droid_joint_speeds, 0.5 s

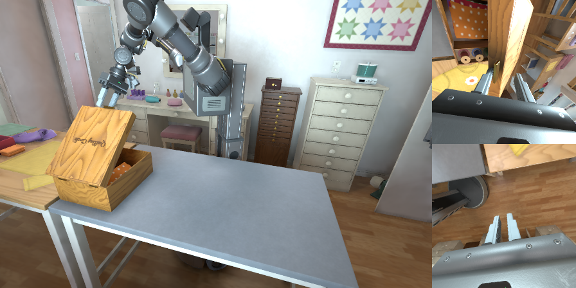R joints 137 42 -122 124 -73 29 107, 430 -300 332, 0 1 -100, 87 -50 0, 15. L joints 137 14 -123 122 -73 5 146, 523 206 348, 46 27 -85, 55 66 51, 46. Torso joints 779. Base. Camera 375 1159 590, -30 -85 -42, -95 32 3

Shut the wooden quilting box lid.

[0.00, 0.00, 0.00, 0.00, 0.00, 0.00, 0.00, 0.86, -0.03, -0.06, -0.01, -0.03, -0.02, 0.03, -0.01, 0.40, 0.000, 0.000, 0.000, 0.000]
